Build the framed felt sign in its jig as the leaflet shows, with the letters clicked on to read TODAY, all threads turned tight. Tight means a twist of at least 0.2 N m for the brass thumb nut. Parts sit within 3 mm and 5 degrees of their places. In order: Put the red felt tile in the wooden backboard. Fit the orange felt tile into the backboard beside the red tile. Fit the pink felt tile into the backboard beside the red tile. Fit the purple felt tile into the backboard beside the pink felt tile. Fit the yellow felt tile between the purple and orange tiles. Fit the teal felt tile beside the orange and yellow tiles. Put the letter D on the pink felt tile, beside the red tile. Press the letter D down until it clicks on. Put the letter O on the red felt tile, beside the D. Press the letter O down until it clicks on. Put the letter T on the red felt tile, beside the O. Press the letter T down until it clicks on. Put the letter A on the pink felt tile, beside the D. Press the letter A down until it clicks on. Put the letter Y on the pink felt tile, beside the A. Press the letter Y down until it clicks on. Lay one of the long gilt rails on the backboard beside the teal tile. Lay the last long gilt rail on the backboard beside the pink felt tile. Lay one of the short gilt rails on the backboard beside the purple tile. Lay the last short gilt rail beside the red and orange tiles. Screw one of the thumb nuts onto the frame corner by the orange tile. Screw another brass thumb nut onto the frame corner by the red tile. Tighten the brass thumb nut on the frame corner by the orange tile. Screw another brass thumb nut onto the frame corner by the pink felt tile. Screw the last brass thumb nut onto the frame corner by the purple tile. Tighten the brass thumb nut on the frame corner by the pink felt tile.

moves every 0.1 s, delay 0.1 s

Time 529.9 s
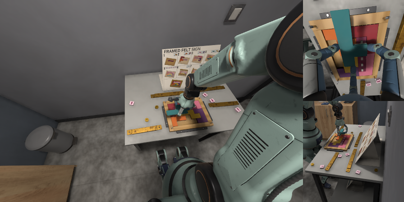C557 R552642326499600500547500588076t500454647i540523646m460522647e551508276

R540512473
R528516482
R516518491
R507514497
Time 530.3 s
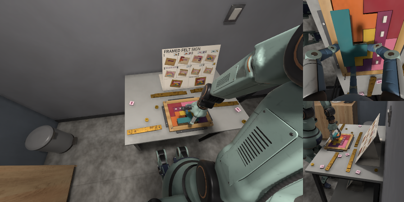C557 R567649315499600500546500589076t500454647i540523646m460522647e556509277

R501506500499500499500
R500502500
hold
hold
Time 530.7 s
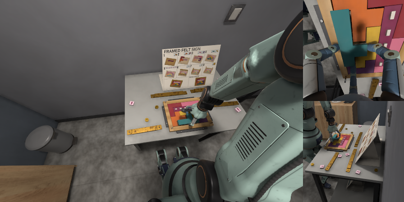C557 R568650315500600499546501589076t500454647i540523646m460522647e557509279

hold
R500504500
R499507500i495495499
R499507500
R500504500
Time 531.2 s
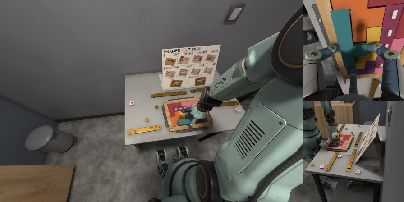C557 R568652315500600500546501589076t500454647i540523646m460522647e557510280

R500502500501500500500
hold
R500500500
hold
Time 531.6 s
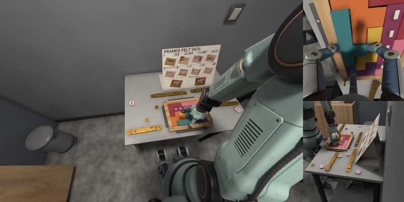C557 R568653315500600500546500589076t500454647i540523646m461522646e557511281

Rt500504499i496497499m504498499
Rt500501500i499499500m501499500
R500499500t500499500i501501500m499501500
Rt500497500i503502500m497502500
Rt500496500i503502500m496502500
hold
Ri502501500m497502500
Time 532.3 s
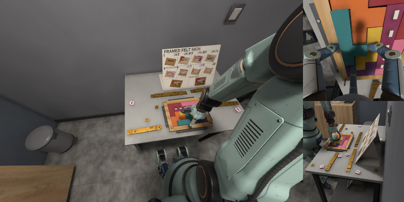C557 R568653315500600500546500589082t500451647i542524646m458523647e557511281

Rm499501500
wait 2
R500498500
R500494500
R500490500
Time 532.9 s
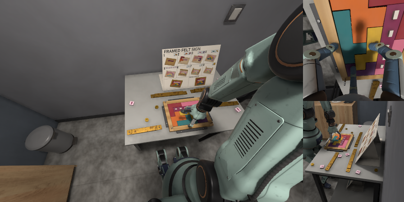C557 R568652315500600500546500589086t500449647i544525646m456525647e557510280

R500488500
R500487500
R500489500
R500494500
